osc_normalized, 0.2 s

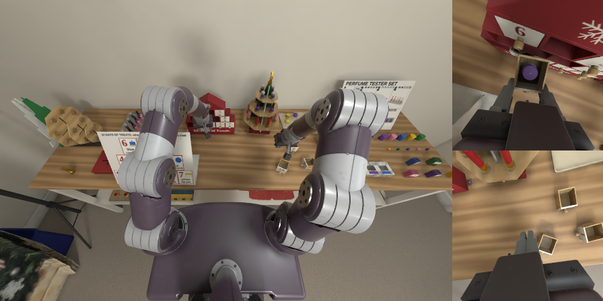R 459 -271 152, 35 1 -94, 0 -100 -1, 3. L 579 117 145, 37 4 -93, 14 -99 1, 52. Base. Head 0 57. Camera 13 -1 788, 54 0 -84, 0 -100 0

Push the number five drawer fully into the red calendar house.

[0.000, 0.000, 0.000, 0.000, 0.000, 0.000, 0.86, 0.034, 0.003, -0.008, 0.003, -0.011, 0.000, 0.12, 0.000, 0.000, 0.000, 0.000, 0.000]
